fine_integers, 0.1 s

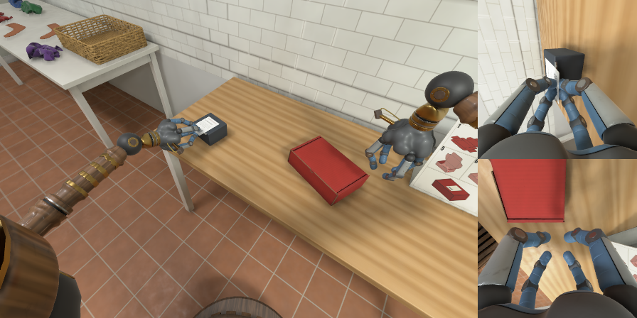R 634 -384 169, -1 0 -100, -8 -100 0, 44, tips 0 -32 179, 32 0 179, 0 32 179, -32 0 179. L 797 331 79, 75 -56 -35, -62 -42 -66, 7, tips 0 13 179, 13 0 180, 1 -13 179, -12 0 180. Base. Camera 112 14 727, 64 11 -76, 17 -99 0
63393,-38437,16937,-31352,1264,88,4411,0,-3194,17877,3184,-5,17912,9,3176,17905,-3170,-2,17874,79677,33093,7878,-19033,16387,-17470,662,0,1300,17936,1331,-45,17960,52,-1321,17943,-1241,-2,18018,0,0,0

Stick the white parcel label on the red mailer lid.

63397,-38458,16928,-31352,1265,88,4428,0,-3159,17811,3223,-5,17927,8,3215,17920,-3137,-2,17890,79707,33009,7861,-19036,16400,-17466,51,0,201,17336,-69,-45,17160,-48,279,17143,59,-2,17118,-1,-1,-5
